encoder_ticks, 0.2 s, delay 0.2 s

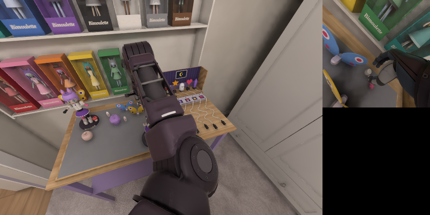R joints -58 140 -25 80 147 5 33, 463 -587 850, 0 0 -100, 70 -71 0, 33, tips 13 16 104, 20 62 105, 6 62 105, -8 34 55, -18 33 50. Torso joints 630. Base. Head -68 43. Camera 82 -110 1357, 27 -66 -70, -93 -38 -1
1385,3636,1759,2955,3724,2101,2424,33,13,16,104,20,62,105,6,62,105,-8,34,55,-18,33,50,630,0,0,2048,1276,2541

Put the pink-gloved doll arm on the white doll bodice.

1328,3636,1780,2934,3733,2126,2430,24,13,20,104,20,58,105,6,59,105,-8,34,55,-18,33,50,630,0,0,2048,1277,2541
